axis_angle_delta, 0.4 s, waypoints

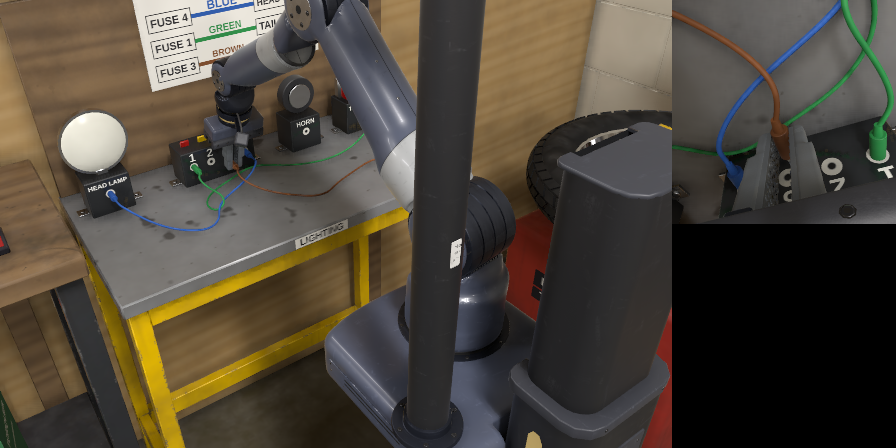R 681 58 906, 31 0 -95, 1 100 0, 11. Base. Camera -443 515 1541, 70 -44 -56, -55 -83 -4

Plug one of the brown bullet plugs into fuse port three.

position: 1.5 -0.7 -0.2; gripper: 0.0
base: 0.0 0.0 0.0
